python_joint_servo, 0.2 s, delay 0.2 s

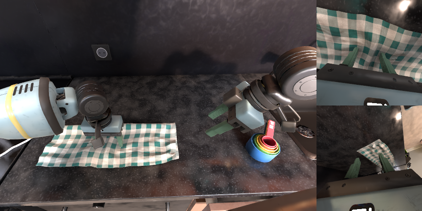R joints 118 75 -88 137 95 -65 5, 381 -218 1066, 27 43 -86, -85 53 -1, 55. L joints 107 27 -97 100 86 -82 62, 469 90 929, 0 0 -100, 21 98 0, 63. Torso joints 460. Base. Head -12 44. Camera 160 -17 1380, 71 -15 -69, -21 -98 0
right.servo_j([2.057, 1.304, -1.539, 2.398, 1.666, -1.130, 0.092])
right.gripper.move(0.055)
left.servo_j([1.872, 0.464, -1.693, 1.748, 1.501, -1.435, 1.077])
left.gripper.move(0.063)
torso.move(0.460)
base.move(0.000, 0.000, 0.000)
head.move(-0.208, 0.766)

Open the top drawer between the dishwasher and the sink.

right.servo_j([2.058, 1.303, -1.538, 2.397, 1.667, -1.131, 0.092])
left.servo_j([1.868, 0.466, -1.696, 1.749, 1.495, -1.430, 1.079])
left.gripper.move(0.052)
